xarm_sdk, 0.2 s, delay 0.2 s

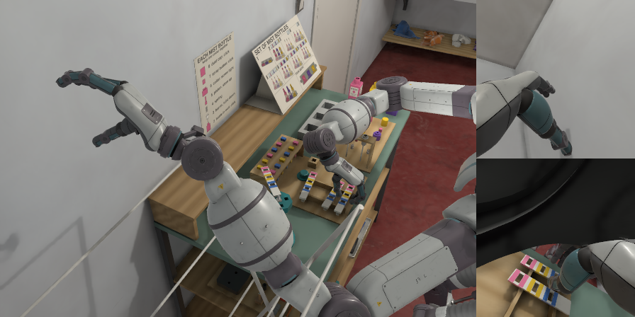R 486 7 64, -1 0 -100, -100 -1 1, 33, tips 21 32 153, 34 84 155, 9 85 155. L 866 667 701, 91 37 -18, -20 0 -98, 119, tips 21 14 152, 30 -130 154, 6 -130 154. Camera 232 1080 1158, 42 -63 -65, -85 -53 -4
right.set_servo_cartesian([486.4, 7.2, 63.8, 179.5, -0.2, -89.2])
right.set_gripper_position(232)
right.move_thumb(21.0, 31.7, 153.3)
right.move_index(33.8, 84.4, 154.6)
right.move_middle(9.2, 84.7, 154.9)
left.set_servo_cartesian([865.8, 667.3, 701.2, -100.6, 4.1, -68.5])
left.set_gripper_position(850)
left.move_thumb(21.4, 13.5, 151.9)
left.move_index(29.9, -129.6, 153.6)
left.move_middle(5.8, -130.1, 154.5)

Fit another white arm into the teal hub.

right.set_servo_cartesian([481.8, 4.6, 47.7, 179.6, -0.2, -89.2])
right.set_gripper_position(230)
right.move_thumb(21.7, 31.9, 153.3)
right.move_middle(9.2, 85.0, 154.8)
left.set_servo_cartesian([865.7, 667.0, 701.7, -100.6, 4.1, -68.5])
left.move_index(30.0, -129.6, 153.6)
